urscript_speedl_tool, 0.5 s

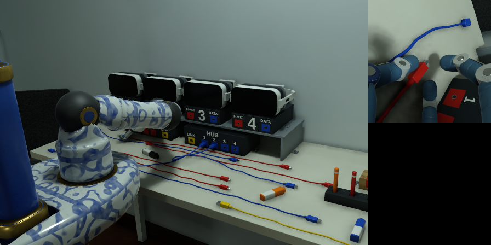R -308 584 1597, -69 57 45, 22 -43 88, 30, tips 0 -23 147, 19 11 147, -20 12 147. Base. Camera 612, -2 33 94, 100 6 0

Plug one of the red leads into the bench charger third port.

speedl(in_tool([-0.011, -0.007, 0.010, 0.00, 0.00, 0.00]), a=5)
rq_move(201)
set_thumb([0.000, 0.000, 0.000])
set_index([0.000, 0.000, 0.000])
set_middle([0.000, 0.000, 0.000])
set_base([0.000, 0.000, 0.000])
